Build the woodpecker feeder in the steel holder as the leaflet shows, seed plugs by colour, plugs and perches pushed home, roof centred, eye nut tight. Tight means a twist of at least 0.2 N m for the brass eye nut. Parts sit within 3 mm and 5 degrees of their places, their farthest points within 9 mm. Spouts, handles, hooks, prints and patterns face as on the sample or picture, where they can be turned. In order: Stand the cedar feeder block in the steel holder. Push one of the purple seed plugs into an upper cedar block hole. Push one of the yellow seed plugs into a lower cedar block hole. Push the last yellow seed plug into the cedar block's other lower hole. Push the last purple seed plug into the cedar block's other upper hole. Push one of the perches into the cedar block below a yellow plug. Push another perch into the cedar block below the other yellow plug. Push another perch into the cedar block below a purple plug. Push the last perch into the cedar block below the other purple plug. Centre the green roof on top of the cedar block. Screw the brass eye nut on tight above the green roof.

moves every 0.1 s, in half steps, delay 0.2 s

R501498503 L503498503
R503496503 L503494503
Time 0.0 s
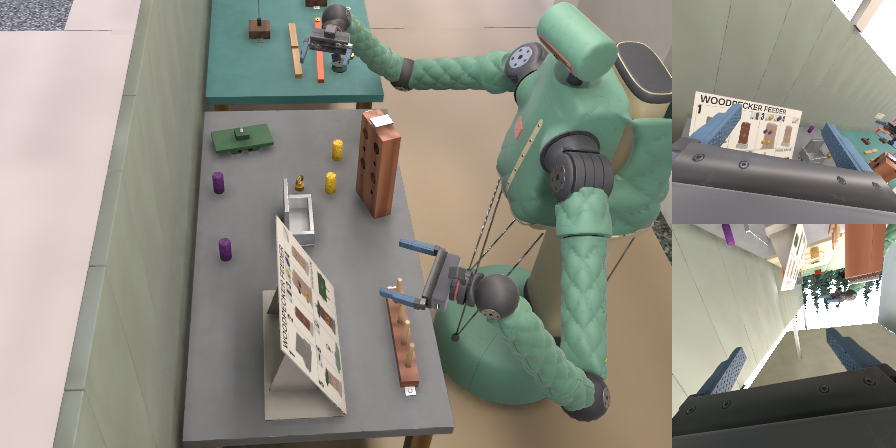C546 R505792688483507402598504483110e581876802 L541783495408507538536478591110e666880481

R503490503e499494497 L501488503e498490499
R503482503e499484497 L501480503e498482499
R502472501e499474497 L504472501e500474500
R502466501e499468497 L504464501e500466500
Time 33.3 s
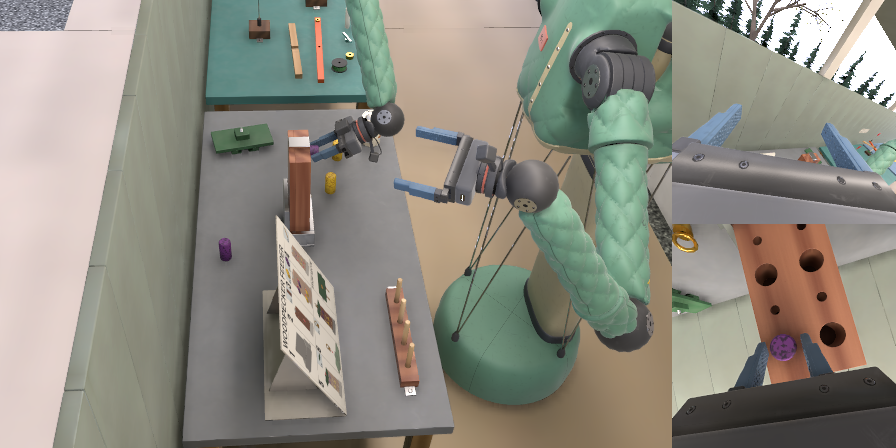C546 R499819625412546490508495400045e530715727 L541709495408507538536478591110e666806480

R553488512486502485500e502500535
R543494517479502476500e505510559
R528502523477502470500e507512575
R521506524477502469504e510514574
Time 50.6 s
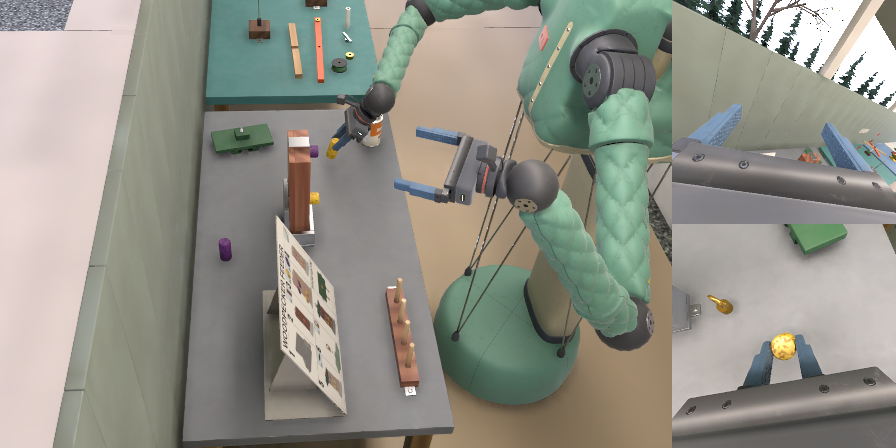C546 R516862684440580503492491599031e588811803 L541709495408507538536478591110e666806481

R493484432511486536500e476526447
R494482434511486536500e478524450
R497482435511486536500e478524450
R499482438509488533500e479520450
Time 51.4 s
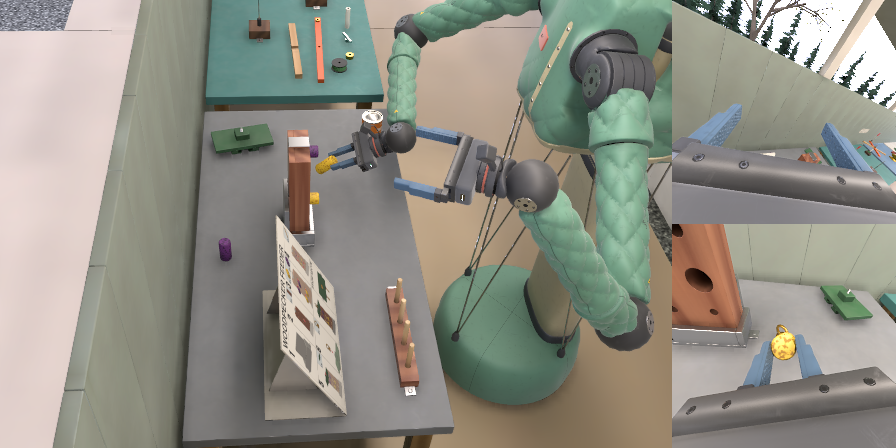C546 R513855655408540497483468593031e579821782 L541709495408507538536478591110e666806481

R504484448509486533500e482506462
R505482451511486536500e481504464
R504482453511486536500e480502465
R505482455509486533500e482500468
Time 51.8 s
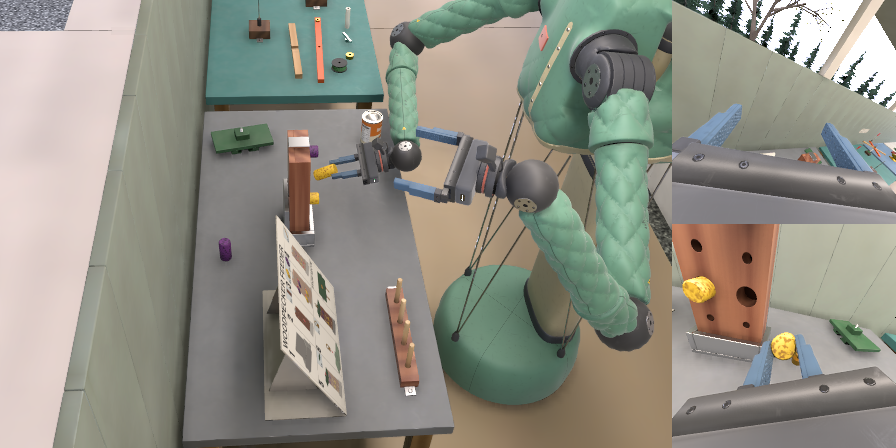C546 R513851643402516490483457589031e575823773 L541709495408507538536478591110e666806481

R506484460509486533500e481498470
R506482460511486534500e478494471
R505482462511486534500e478492471
R503484467509488533500e480490474
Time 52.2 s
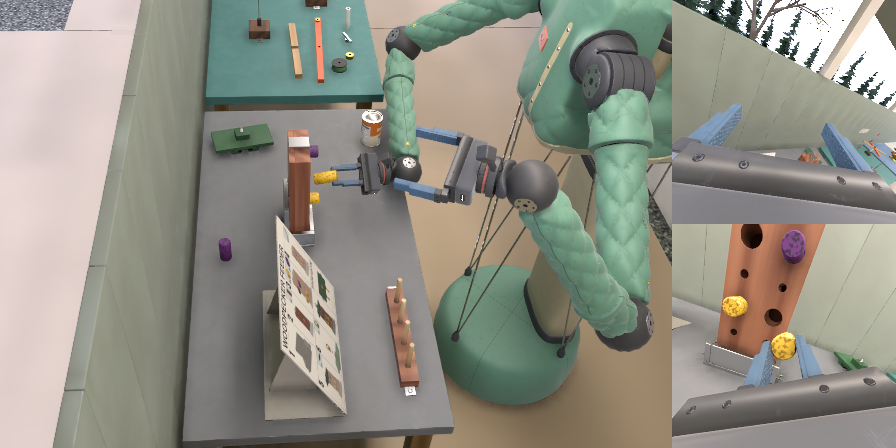C546 R514848633402492480487446583031e571823767 L541709495408507538536478591110e666806480

R495488477506490525500
R488490485505494517500
R492494493504496508500
hold
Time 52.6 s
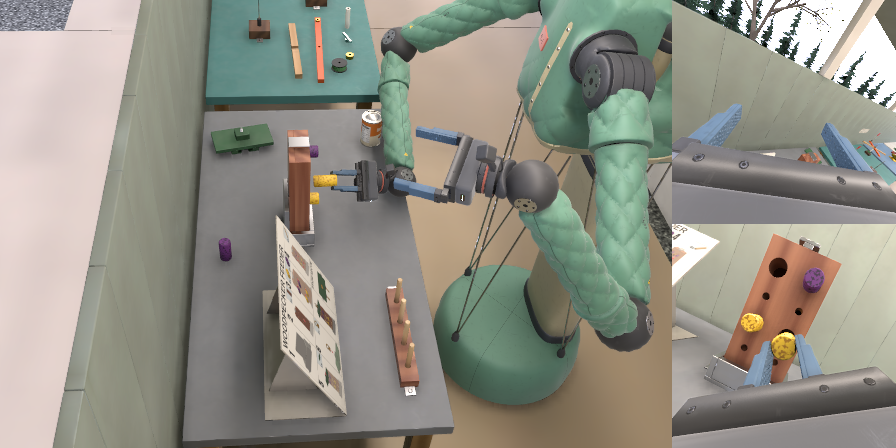C546 R513845626408473471493439579031e567821762 L541709495408507538536478591110e666806480

R501498503
hold
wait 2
R497498503499500502500
R490498503
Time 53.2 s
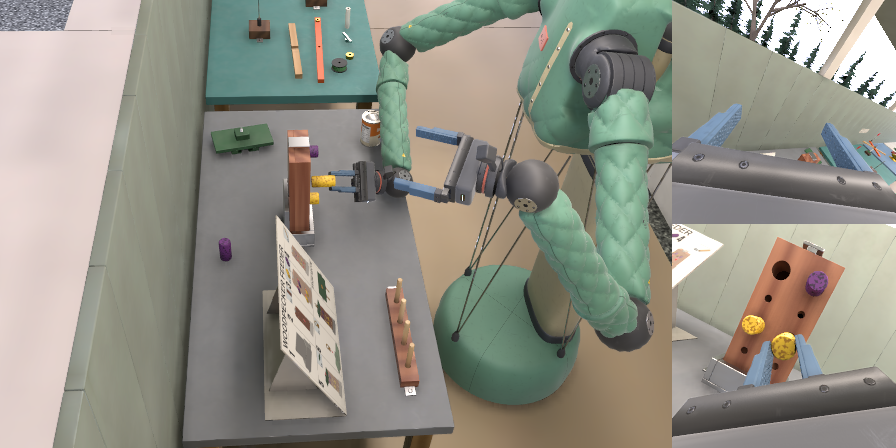C546 R512845625409472469493437578031e566820761 L541709495408507538536478591110e666806480

R489496502
R489496502
R489498500
R487498500
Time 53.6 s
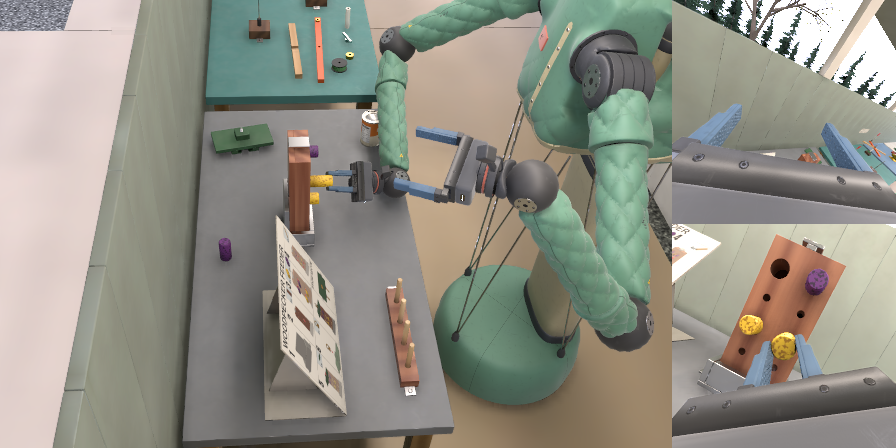C546 R510845625409471469494437578031e566820761 L541709495408507538536478591110e666806480

R483498500
R478496501e489492490
R473496499e488490487
R468496499e488492487
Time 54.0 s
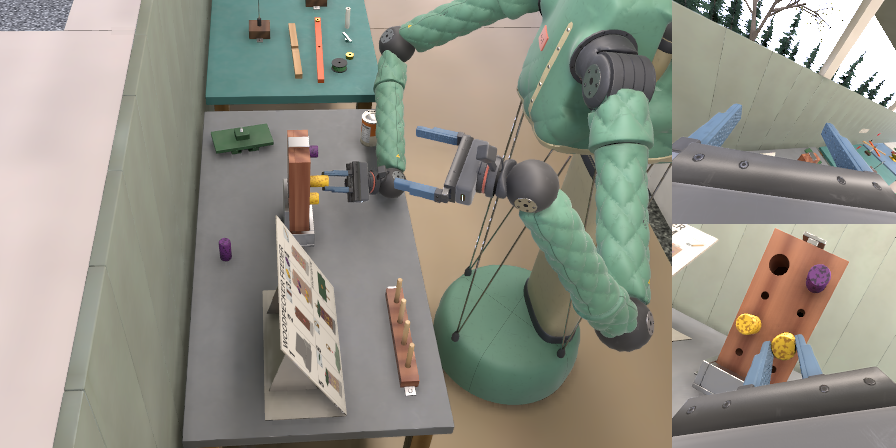C546 R507845625409471469494438578031e565820761 L541709495408507538536478591110e666806480

R468496499e489494488
R468496499e489494488
R468496499e489494488
R470496500e489494488
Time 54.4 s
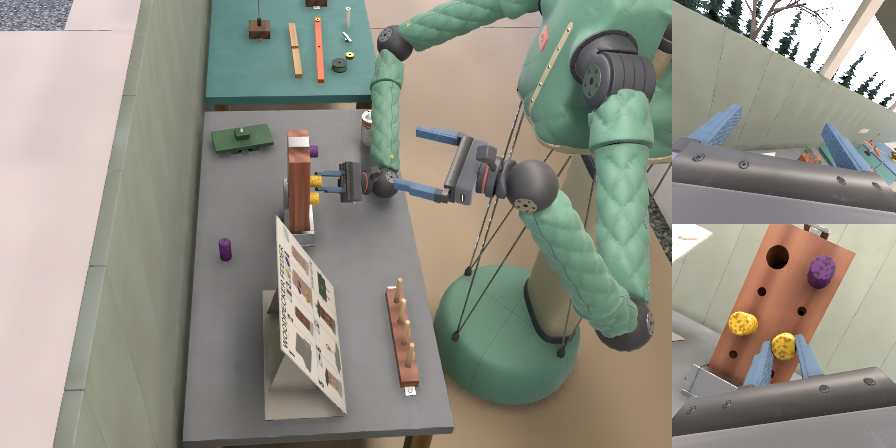C546 R502845625409471469494438578031e564818759 L541709495408507538536478591110e666806480

hold
hold
hold
R489496502
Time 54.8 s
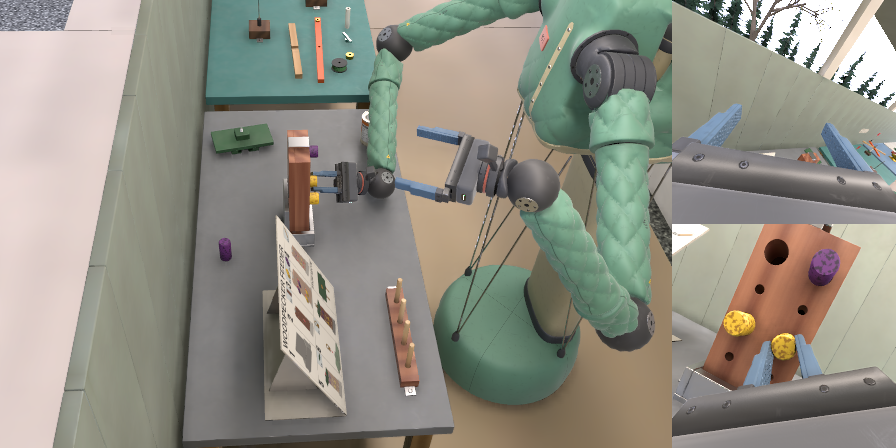C546 R499845624409471469494438578031e563817758 L541709495408507538536478591110e666806480

R495496502500502500515
R497496503
hold
hold
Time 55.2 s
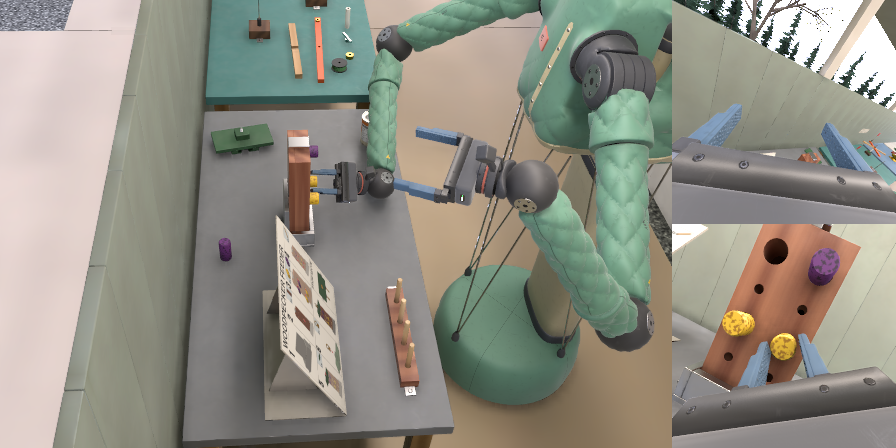C546 R499845624409471470494438578046e563818758 L541709495408507538536478591110e666806480

hold
R504498501
hold
hold
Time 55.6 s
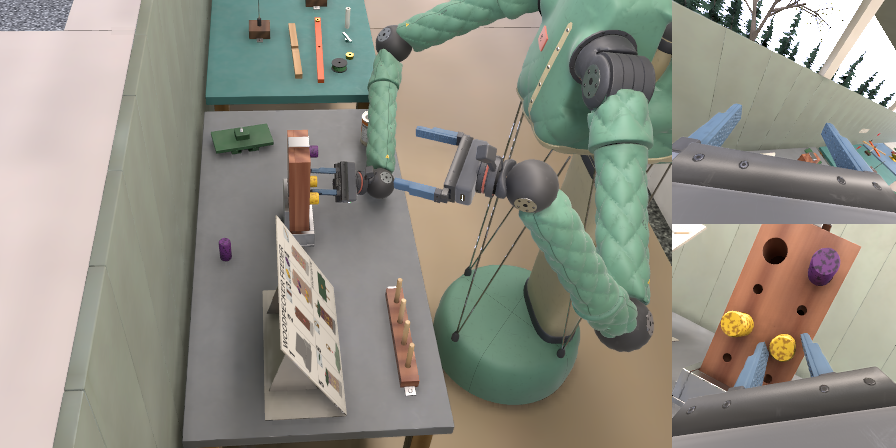C546 R499845625409471470494438578046e563818758 L541709495408507538536478591110e666806480

hold
R524502509499500497500 L488516517502498505500
R544506514499502491500e514508514 L469536534507494509500
R536510519497504480500e514508515 L449552548512492515500
R516506521494506470500e511506517 L441554553515492522500
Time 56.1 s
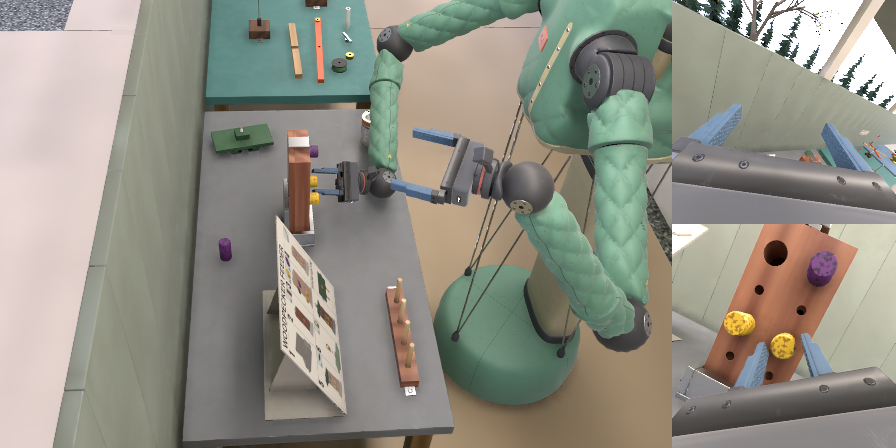C546 R502846625408473470493438578046e564818759 L538712497407504538536477591110e666807481

R504508525495508466500e510502520 L434554555518492528500
R496504530496508464500e509496522 L434546555519492530460
R491504537494508464500e507492528 L436538554521494531460
R489504543494508464500e506488532 L436532556522496533460
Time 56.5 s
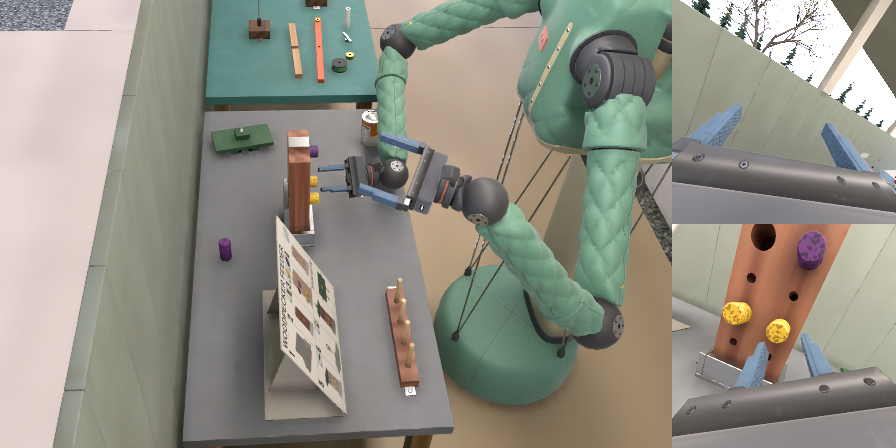C546 R505848630403493476484443581046e566819764 L525723507406485531534472590110e660824494

R483504547496508464500e502482535 L436526554525498532460
R482502551496508464500e502476537 L440522551525500530478
R480500557493508466500e502472541 L442520549526502528500
R478498562493508466500e501468545 L442518549527504526500e429544611
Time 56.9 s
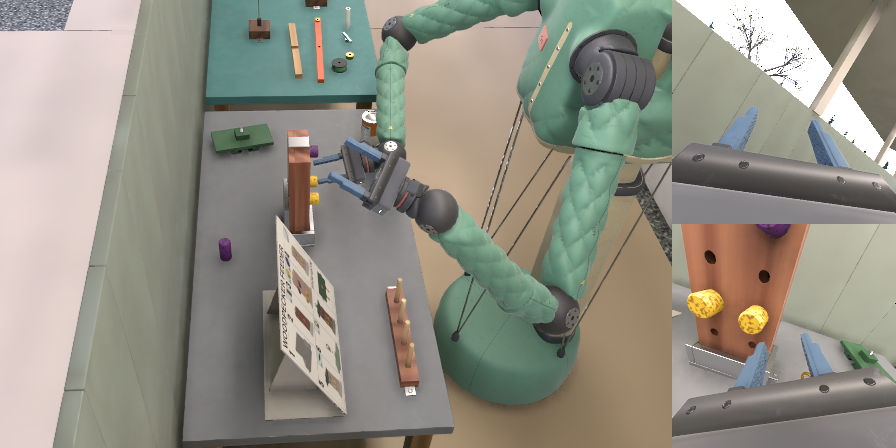C546 R501849639404518481474452584046e568816771 L510730518412458524540466585070e646843516

R477498566496508464500e502464547 L442514549527506526500e416542627
R475498572496508463500e502460549 L441514551529508525500e411534642
R475498576494508464500e505456553 L441512551528510523500e412522645
R476498580494508464500e506452555 L444510550529512521500e412512651
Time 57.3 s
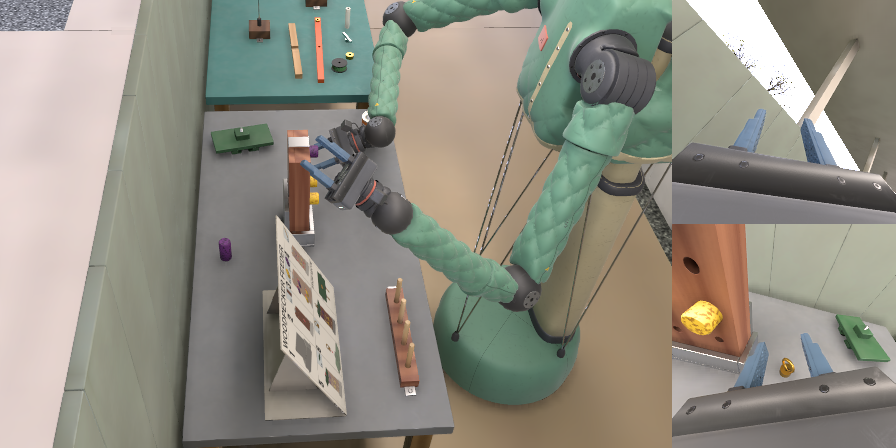C546 R496849652411542486468463587046e569810781 L497735529424438516550458576049e631853541

R479498584496508464500e508450554 L447508549529514519500e411500660
R480496586496508464500e510448555 L444510550532516518500e412488664
R483496583496508464500e510450550 L446508551531518513500e425478645
R486496582494508464500e511452546 L447510549532520511500
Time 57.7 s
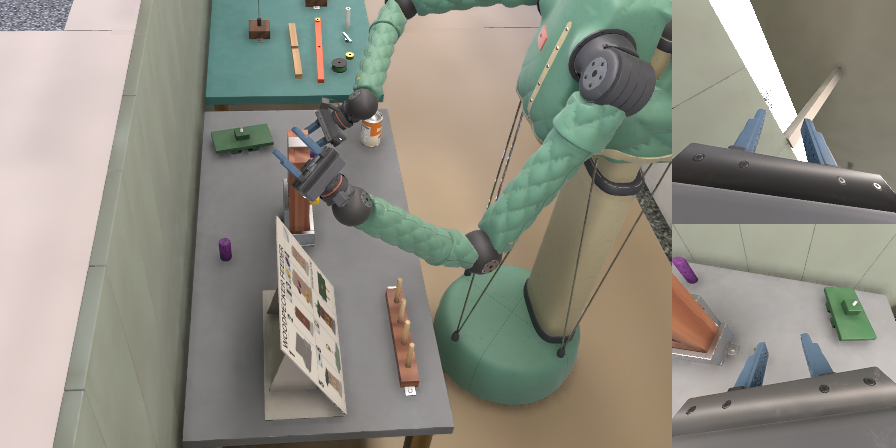C546 R491849670424564489466475591046e570800793 L484737539435424508564452560049e613856573

R490496575494508464500e509456539 L450510544531522507500
R495496568496508463500e508460532 L452512545531524503500
R496496558496508464500e503466522 L456514541530522498500
R498498548495508466500 L459516538530522494500
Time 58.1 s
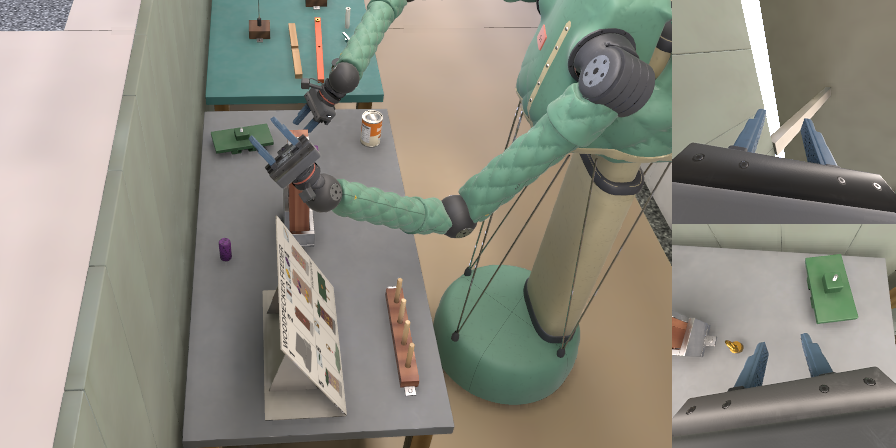C546 R488849687443582489466489593046e573789804 L472740550441419499575445537049e600851600

R499500534497506473500 L463520538529522489500
R499496521499504480500 L467520533528522487500
R501498509500502489500 L472524532528520482500
L475526529526518480500
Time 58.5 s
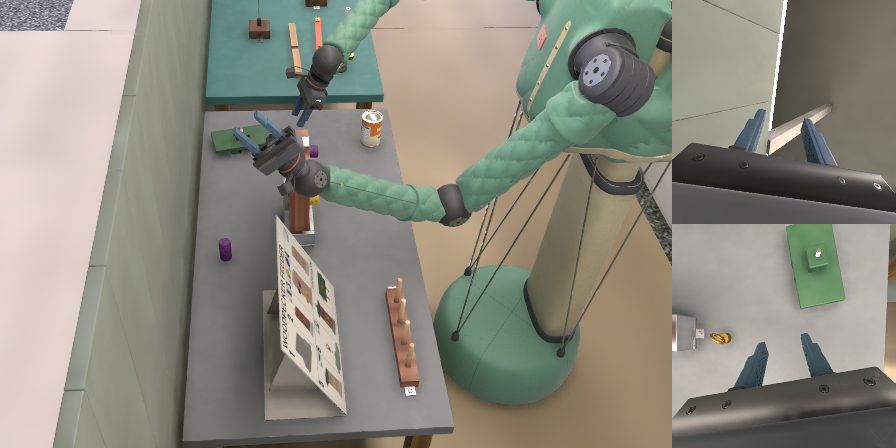C546 R487849696462592489470499595046e574783808 L463744560436424492576435510049e597849608

L480528527527518478500
L483528524525516477500
L484534522526514475500
R503498499 L486538521525512473500
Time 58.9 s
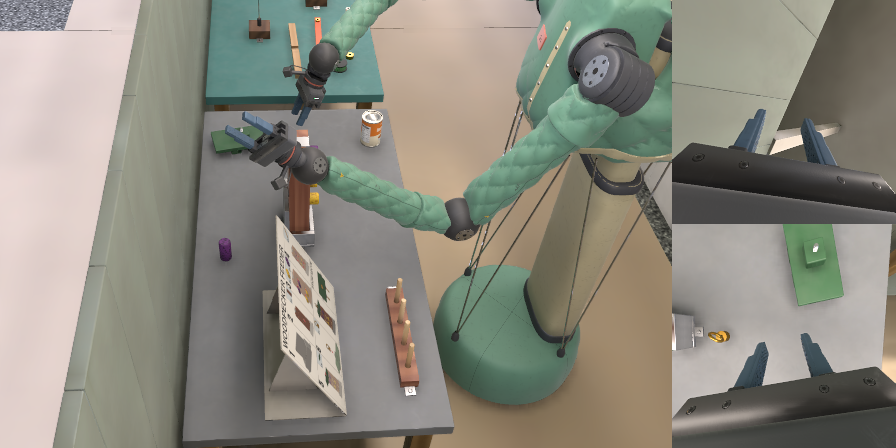C546 R487849697465593489470500595046e574783808 L457750566424436487565425486049e602852599

L491538520523510472500
L491540518523510472500
L494542517523510470500
L495544515523508470500
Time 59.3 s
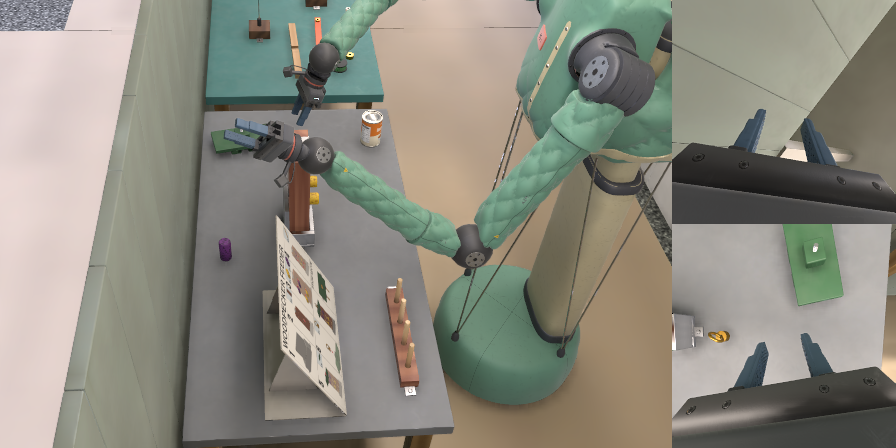C546 R487849697465593489470500595046e574783808 L454759571412456483547418467049e606853575

L498546512523506470500
L498548512522504468500
L498552512522504468500
L499552510521504469500
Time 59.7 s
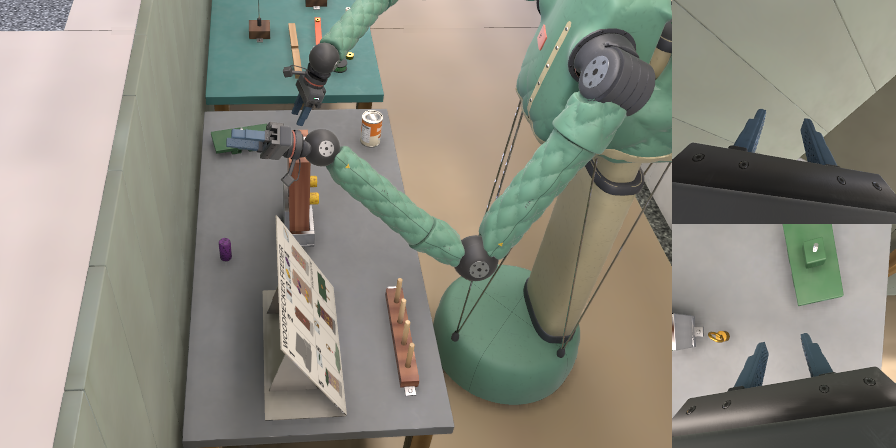C546 R487849697465593489470500595046e574783808 L452769575404480483526417450049e607850562

L500556511522502468500
L501556509522500468500
L501558509522500468500
L501560509522500468500
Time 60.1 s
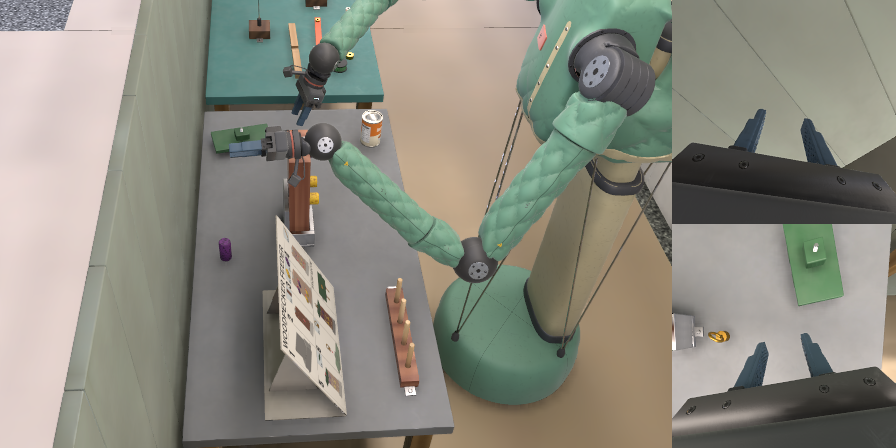C546 R487849697465593489470500595046e574783808 L452781577402506483506423437049e606849559

L502564507522498468500e485492507
L502564507521496469500e484492509
L502566505522496468500
L502570507522496468500
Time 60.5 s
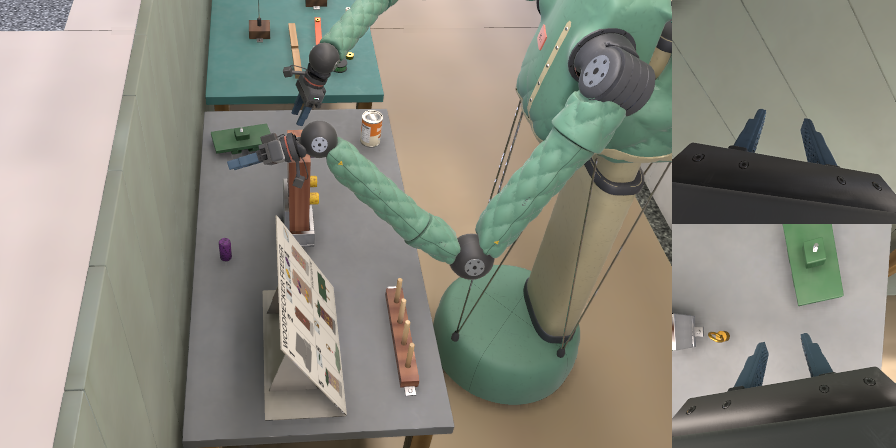C546 R487849697465593489470500595046e574783808 L451795579406531485490435425049e604848561

L500572506520494467500
L500574506520494469500
L499578504522492468500
L498580506521492469500
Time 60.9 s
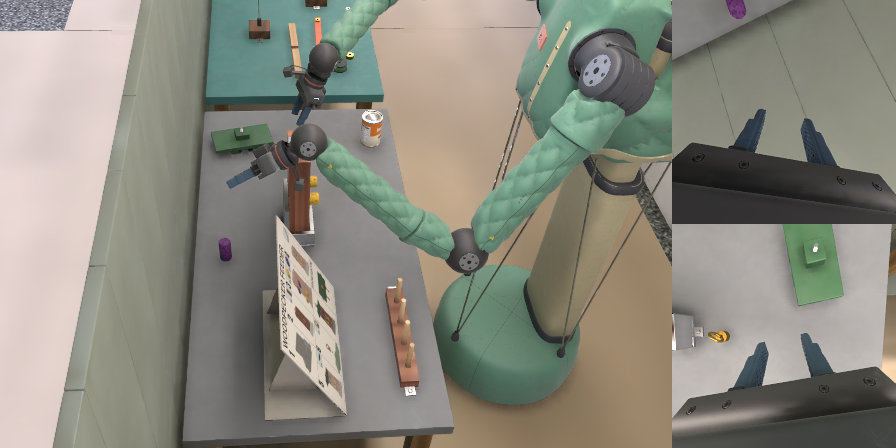C546 R487849697465593489470500595046e574782808 L451810581417555489479451415049e601848566

L495584507521490469500
L494588504521490469500
L492592506523488470500
L492596506523488472500
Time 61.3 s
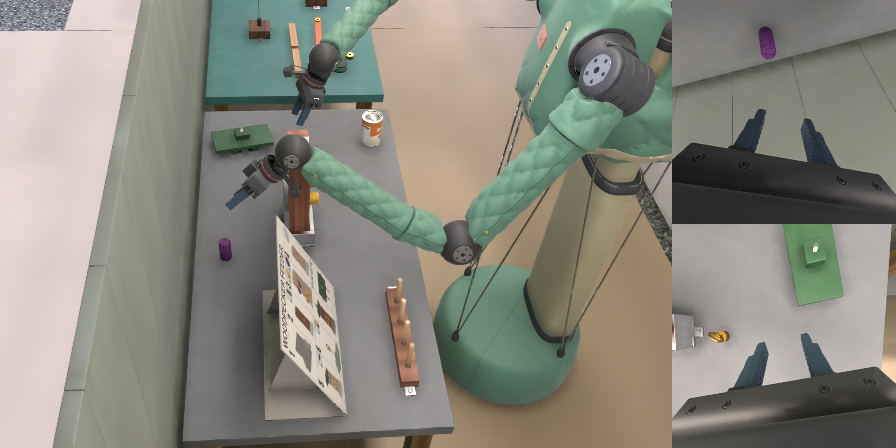C546 R487849697465593489470500595046e574782808 L450829583433574494476471407049e598847573

L487600508522488474500
L483600507521488478500
L485582505517488483500
L491558501510492489500
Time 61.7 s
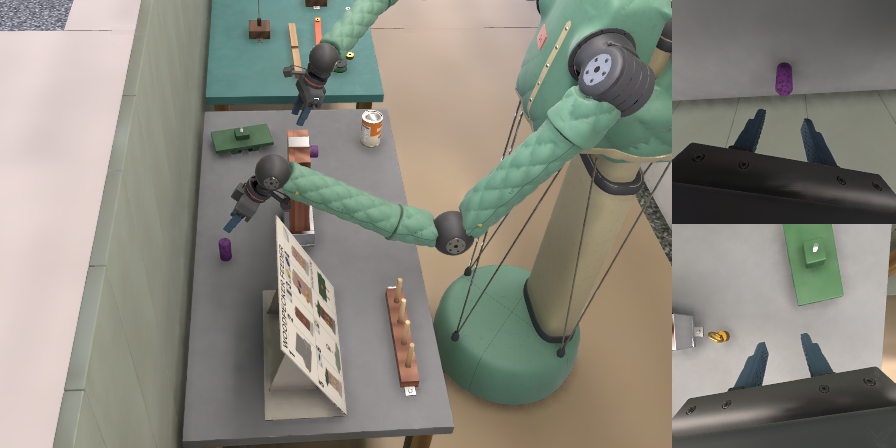C546 R487849697465593489470500595046e574782808 L446850585449586503481492402049e594846579

L497528501506496496500
hold
hold
L501496496500500500500
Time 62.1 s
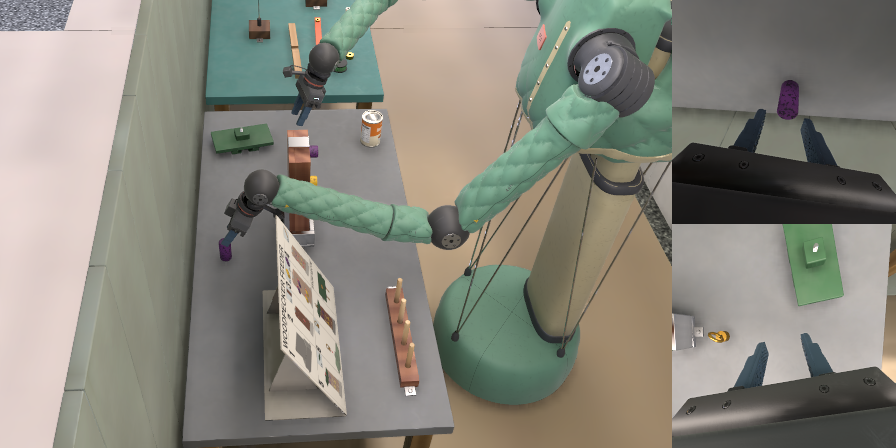C546 R487849697465593489470500595046e574782808 L444861585455589507485500401049e591844583

hold
hold
R501498496
R502498494 L503496497
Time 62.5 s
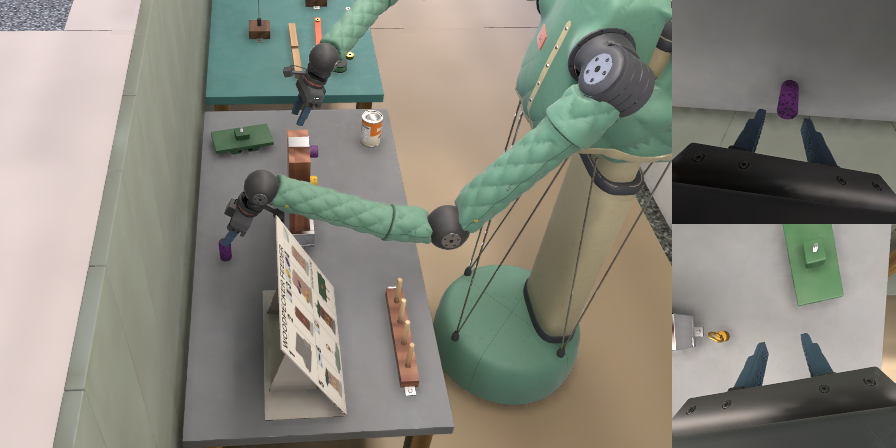C546 R487849697465593489470500595046e574782808 L444861585455589507485500401049e591844583

hold
hold
hold
L493518495
R503498499 L486538493e488492509
